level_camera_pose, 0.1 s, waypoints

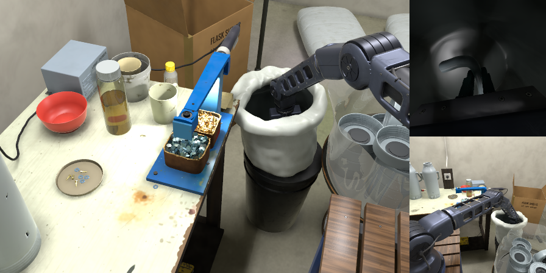R 322 1108 1132, 17 99 -5, 99 -17 1, 17. Camera 1572, 1 70 71, 100 -1 0
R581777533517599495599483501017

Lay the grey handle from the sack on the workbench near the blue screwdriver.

R578760531517598495599483502000
